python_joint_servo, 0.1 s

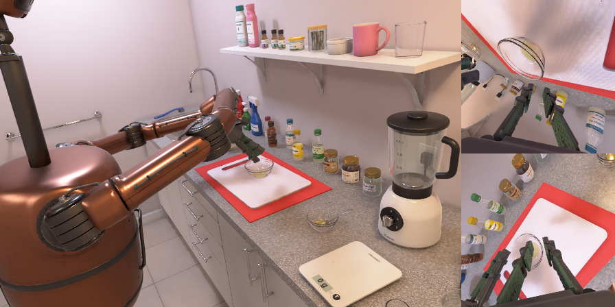R joints 108 18 -79 56 -106 79 103, 724 113 150, 53 -7 -85, -56 -78 -29, 26. L joints 63 59 -45 83 97 -48 -1, 818 239 107, 53 -61 -59, 56 78 -30, 26. Torso joints 372. Camera 133 -1001 702, 37 84 -39, 88 -45 -14
right.servo_j([1.877, 0.318, -1.384, 0.984, -1.846, 1.388, 1.790])
right.gripper.move(0.026)
left.servo_j([1.098, 1.038, -0.789, 1.445, 1.691, -0.832, -0.018])
left.gripper.move(0.026)
torso.move(0.372)

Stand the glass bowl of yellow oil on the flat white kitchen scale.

right.servo_j([1.856, 0.294, -1.395, 0.959, -1.860, 1.364, 1.793])
left.servo_j([1.083, 1.033, -0.793, 1.451, 1.682, -0.817, -0.017])
